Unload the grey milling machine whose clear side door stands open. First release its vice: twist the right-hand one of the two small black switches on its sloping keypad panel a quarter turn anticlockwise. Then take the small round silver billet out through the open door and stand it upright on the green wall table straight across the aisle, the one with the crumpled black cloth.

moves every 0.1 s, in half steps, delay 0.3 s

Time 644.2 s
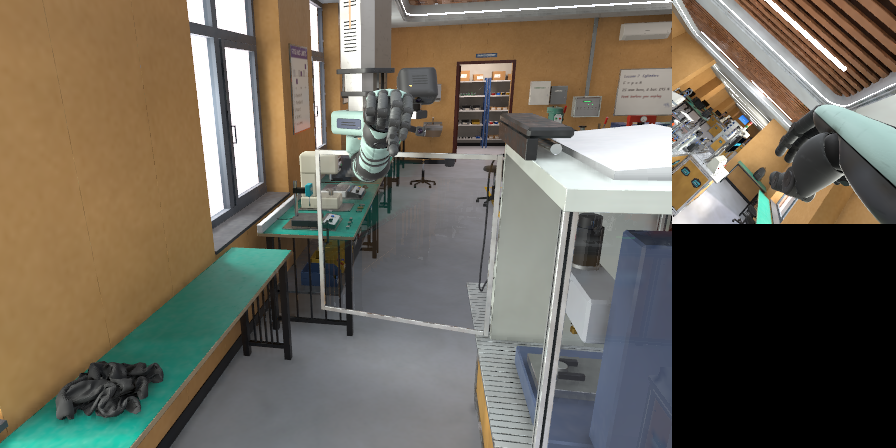C517 R524525436487556418513419442020t515529624i522565625m505565625r489540566l473537560e524555567

R500534500e500534500
R500534500e500534500
R500536500e500536500
R500536500e500538500
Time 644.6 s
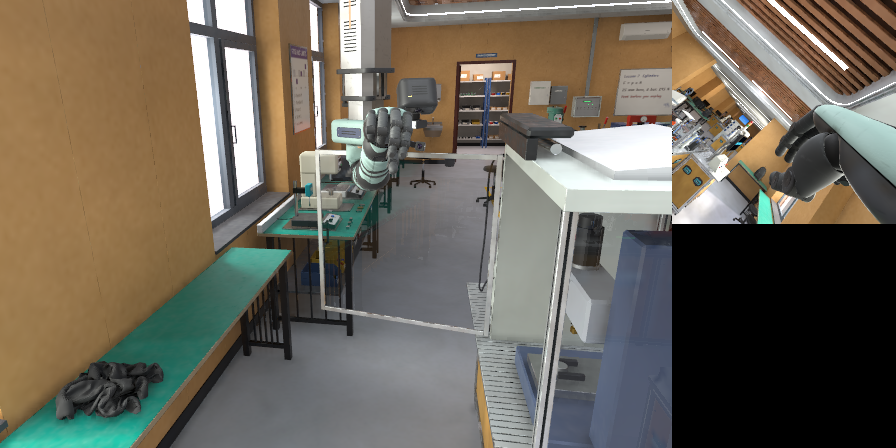C517 R524532436487556418513419442020t515529624i522565625m505565625r489540566l473537560e524562567

R500536500e500536500
R500530500e500530500
R500530500e500530502
R500534500e500534500
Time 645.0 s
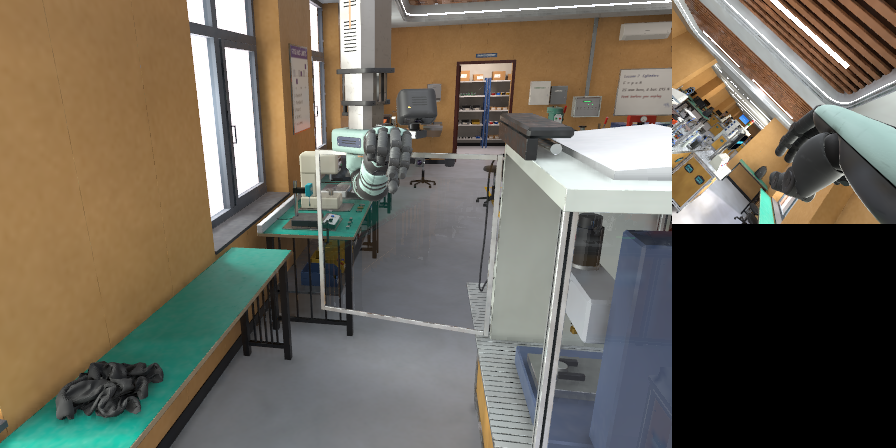C517 R524540436487556418513419442020t515529624i522565625m505565625r489540566l473537560e524570567

R500534500e500534500
R500530500e500530502
R500532500e500532502
R500536500e500536500
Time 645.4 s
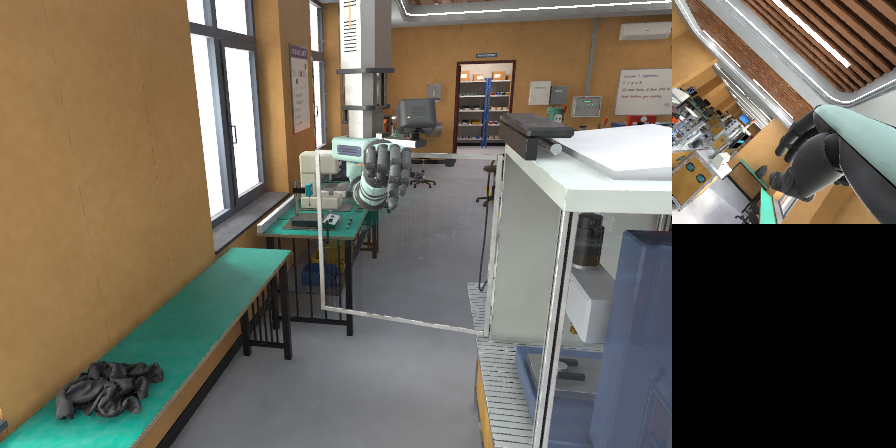C517 R524547436487556418513419442020t515529624i522565625m505565625r489540566l473537560e524577567

R500538500e500538500
R500536500e500536500
R500532500e502532502
R500536500e500536500
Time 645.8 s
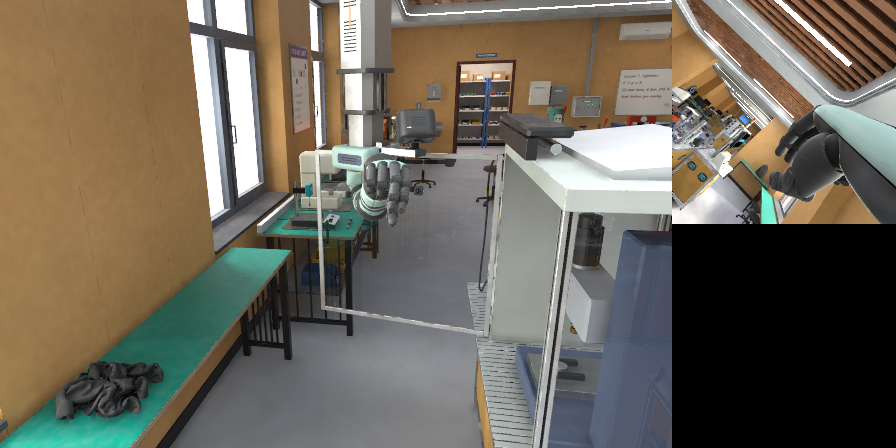C517 R524555436487556418513419442020t515529624i522565625m505565625r489540566l473537560e524584567

R500538500e500540500
R500536500e500536500
R500532500e500532500
R500532500e500534500
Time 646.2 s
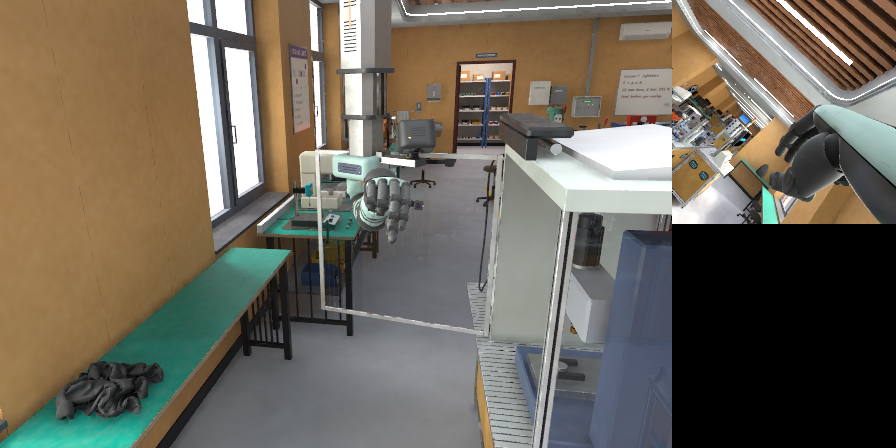C517 R524563436487556418513419442020t515529624i522565625m505565625r489540566l473537560e524592567

R500534500e500534500
R500532500e500532500
R500532500e500532500
R500530500e500530500
